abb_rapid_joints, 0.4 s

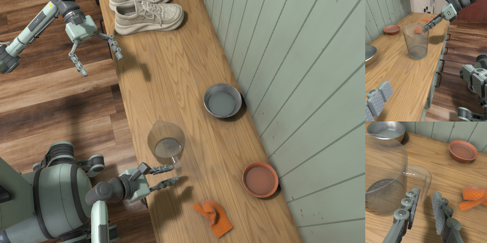R joints 87 43 -101 126 -150 72 90, 587 -74 106, 76 14 -64, 14 -99 -5, 25. L joints 8 51 23 106 -68 94 -40, 474 304 199, 26 -85 -46, -91 -38 18, 116. Torso joints 27. Camera 574 -272 1007, 10 37 -92, 96 -28 0
T_ROB_R: MoveAbsJ [87.1,42.9,-100.5,126.1,-150.1,72.0,90.0], vmax, fine, tool0;
T_ROB_R: g_MoveTo 24.6;
T_ROB_L: MoveAbsJ [7.9,50.6,22.5,106.3,-67.6,93.8,-39.9], vmax, fine, tool0;
T_ROB_L: g_MoveTo 116.0;
Set_torso [26.7];

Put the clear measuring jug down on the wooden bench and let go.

T_ROB_R: MoveAbsJ [89.6,54.1,-100.6,132.1,-147.7,68.6,85.6], vmax, fine, tool0;
T_ROB_L: MoveAbsJ [7.7,50.5,22.6,106.3,-67.7,93.8,-40.1], vmax, fine, tool0;
Set_torso [28.5];
